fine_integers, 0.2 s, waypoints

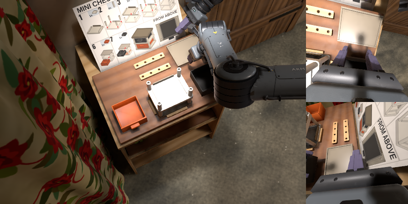R 533 -197 840, 66 40 -64, 51 -86 0, 0. L 451 -62 848, 18 -29 -94, -86 -51 0, 56. Base. Camera 495 607 1887, 10 -40 -91, -99 -10 -7
53302,-19684,83996,-25621,-7059,-11919,0,45078,-6222,84793,25555,-14518,4487,5600,0,0,0

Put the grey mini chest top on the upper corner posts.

53068,-19471,82396,-25623,-7047,-11917,0,45130,-6353,82993,25555,-14507,4483,5600,5,2,-3
